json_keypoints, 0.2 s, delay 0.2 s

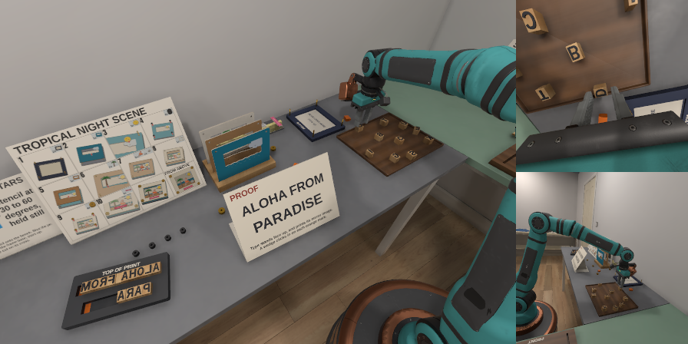R 673 -337 51, -1 1 -100, 16 99 1, 33. Base. Camera 253 432 632, 57 -37 -73, -59 -80 -6
{"arm": {"points": [673.9, -338.2, 170.6, 668.9, -363.4, 50.4, 677.3, -311.1, 50.8]}, "base": [0.0, 0.0, 0.000]}

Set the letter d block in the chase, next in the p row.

{"arm": {"points": [673.7, -341.4, 168.8, 668.6, -367.2, 48.8, 677.4, -314.9, 48.9]}}
